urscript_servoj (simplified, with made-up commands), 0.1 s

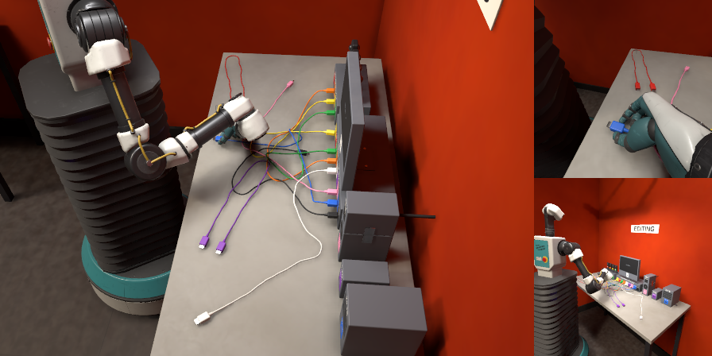R joints -4 33 111 81 -91 -27, 294 -208 15, -46 32 -83, 57 82 0, 8, tips 16 30 125, 15 62 126, 6 44 74, -10 40 66, -21 39 60. Torso joints 366. Base. Camera -106 -1321 1089, 31 61 -73, 89 -45 0
servoj([-0.0765, 0.5825, 1.9289, 1.4195, -1.5824, -0.4707])
rq_move(233)
set_thumb([0.016, 0.030, 0.125])
set_index([0.015, 0.062, 0.126])
set_middle([0.006, 0.044, 0.074])
set_ring([-0.010, 0.040, 0.066])
set_little([-0.021, 0.039, 0.060])
set_torso([0.366])
set_base([0.000, 0.000, 0.0000])

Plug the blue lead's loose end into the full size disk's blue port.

servoj([-0.0771, 0.5814, 1.9272, 1.4191, -1.5816, -0.4732])
rq_move(255)
set_thumb([0.015, 0.037, 0.124])
set_index([0.016, 0.057, 0.125])
